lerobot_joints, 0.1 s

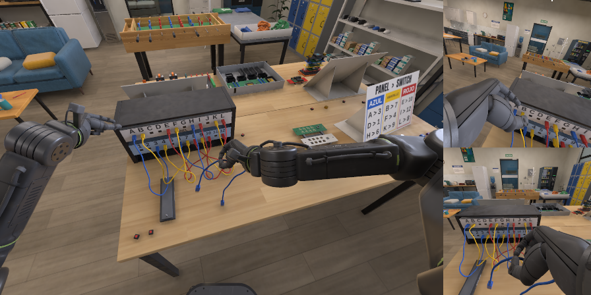R joints 83 43 -97 135 29 -61 127, 437 6 293, 6 64 -76, 100 -9 0, 0, tips 15 30 90, 16 43 92, 6 37 56, -8 35 50, -18 34 45. L joints 10 50 5 128 32 -72 95, 532 320 349, 60 -51 -62, -65 -76 0, 12, tips 13 -22 104, 13 -57 105, 6 -37 62, -8 -34 55, -18 -33 50. Torso joints 871. Base. Head 0 48. Camera 132 1 690, 67 0 -75, 0 -100 0
{"right_j1.pos": 83.3, "right_j2.pos": 43.3, "right_j3.pos": -96.9, "right_j4.pos": 135.1, "right_j5.pos": 28.7, "right_j6.pos": -61.4, "right_j7.pos": 126.9, "right_grip.pos": 0, "right_thumb_x.pos": 14.6, "right_thumb_y.pos": 30.2, "right_thumb_z.pos": 90.5, "right_index_x.pos": 16.1, "right_index_y.pos": 43.0, "right_index_z.pos": 92.1, "right_middle_x.pos": 5.7, "right_middle_y.pos": 37.3, "right_middle_z.pos": 55.8, "right_ring_x.pos": -8.0, "right_ring_y.pos": 35.1, "right_ring_z.pos": 49.9, "right_little_x.pos": -17.6, "right_little_y.pos": 33.9, "right_little_z.pos": 45.0, "left_j1.pos": 9.6, "left_j2.pos": 50.0, "left_j3.pos": 4.7, "left_j4.pos": 128.1, "left_j5.pos": 32.4, "left_j6.pos": -72.2, "left_j7.pos": 94.7, "left_grip.pos": 15, "left_thumb_x.pos": 12.6, "left_thumb_y.pos": -22.3, "left_thumb_z.pos": 104.3, "left_index_x.pos": 12.8, "left_index_y.pos": -56.6, "left_index_z.pos": 105.3, "left_middle_x.pos": 5.6, "left_middle_y.pos": -36.5, "left_middle_z.pos": 62.2, "left_ring_x.pos": -8.4, "left_ring_y.pos": -33.7, "left_ring_z.pos": 55.2, "left_little_x.pos": -18.1, "left_little_y.pos": -33.1, "left_little_z.pos": 49.6, "t1.pos": 871.3, "forward.pos": 0.0, "left.pos": 0.0, "turn_left.pos": 0.0, "pan.pos": 0.0, "tilt.pos": 48.1}

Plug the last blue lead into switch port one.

{"right_j1.pos": 81.3, "right_j2.pos": 48.0, "right_j3.pos": -99.7, "right_j4.pos": 132.1, "right_j5.pos": 27.8, "right_j6.pos": -54.6, "right_j7.pos": 121.0, "right_grip.pos": 0, "right_thumb_x.pos": 14.6, "right_thumb_y.pos": 36.2, "right_thumb_z.pos": 87.5, "right_index_x.pos": 17.1, "right_index_y.pos": 36.0, "right_index_z.pos": 88.1, "right_middle_x.pos": 5.7, "right_middle_y.pos": 37.3, "right_middle_z.pos": 53.8, "right_ring_x.pos": -9.0, "right_ring_y.pos": 36.1, "right_ring_z.pos": 47.9, "right_little_x.pos": -17.6, "right_little_y.pos": 34.9, "right_little_z.pos": 44.0, "left_j1.pos": 9.6, "left_j2.pos": 50.0, "left_j3.pos": 4.6, "left_j4.pos": 128.1, "left_j5.pos": 32.3, "left_j6.pos": -72.2, "left_j7.pos": 94.7, "left_grip.pos": 15, "left_thumb_x.pos": 13.1, "left_thumb_y.pos": -22.0, "left_thumb_z.pos": 104.3, "left_index_x.pos": 12.9, "left_index_y.pos": -56.9, "left_index_z.pos": 105.4, "left_middle_x.pos": 5.5, "left_middle_y.pos": -36.6, "left_middle_z.pos": 61.6, "left_ring_x.pos": -8.5, "left_ring_y.pos": -33.6, "left_ring_z.pos": 55.2, "left_little_x.pos": -17.9, "left_little_y.pos": -33.1, "left_little_z.pos": 49.7, "t1.pos": 871.4, "forward.pos": 0.0, "left.pos": 0.0, "turn_left.pos": 0.0, "pan.pos": -0.1, "tilt.pos": 48.1}
